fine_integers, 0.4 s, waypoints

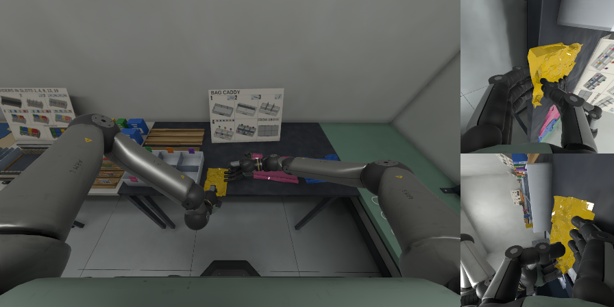R 555 29 832, 0 98 -21, 0 -21 -98, 18, tips 0 27 111, 23 63 147, 0 63 147, -23 63 147. L 456 70 772, 68 -14 -72, 73 0 68, 1, tips 0 10 145, 23 -12 147, 0 -9 147, -23 -9 146. Base. Head 0 49. Camera 132 -1 1431, 66 0 -75, 0 -100 0
55492,2855,83223,-17810,11,9,1835,0,2721,11089,2303,6327,14716,0,6326,14731,-2303,6330,14733,45610,6961,77206,17881,16839,5636,64,0,953,14454,2303,-1202,14713,0,-881,14656,-2303,-941,14643,0,0,0,3,8516

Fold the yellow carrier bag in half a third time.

55481,2898,83027,-17805,28,24,2041,0,2735,11088,2303,6605,14712,0,6621,14715,-2303,6522,14699,46908,7024,79771,18878,18084,4076,0,0,844,14420,2303,-1196,14664,0,-627,14577,-2303,-919,14681,7,-2,0,6,8517
